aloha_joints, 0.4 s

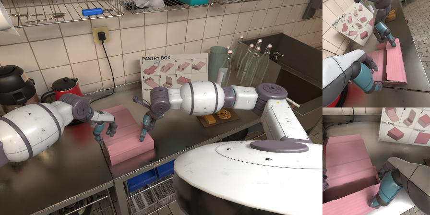R joints 111 43 -88 111 70 -83 115, 703 -68 957, -17 44 -88, 71 -57 -42, 56, tips 22 6 153, 21 110 154, 9 55 90. L joints 127 47 -105 102 98 -51 -8, 732 119 995, -4 12 -99, -49 86 13, 42, tips 21 -31 154, 30 -94 155, 6 -94 154. Torso joints 440. Base. Camera 75 191 1700, 67 -37 -64, -46 -89 3
[2.224, 0.815, -1.838, 1.787, 1.709, -0.899, -0.136, 0.36, 0.021, -0.031, 0.154, 0.030, -0.094, 0.155, 0.006, -0.094, 0.154, 1.940, 0.745, -1.540, 1.931, 1.215, -1.443, 2.005, 0.47, 0.022, 0.006, 0.153, 0.021, 0.110, 0.154, 0.009, 0.055, 0.090, 0.440, 0.000, 0.000, 0.000]

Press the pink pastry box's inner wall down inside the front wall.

[2.277, 0.867, -1.873, 2.022, 1.353, -0.833, 0.512, 0.37, 0.021, -0.026, 0.154, 0.030, -0.090, 0.155, 0.006, -0.090, 0.154, 1.936, 0.744, -1.547, 1.933, 1.202, -1.442, 2.010, 0.35, 0.022, 0.009, 0.153, 0.021, 0.108, 0.154, 0.009, 0.055, 0.090, 0.441, 0.000, 0.000, 0.000]
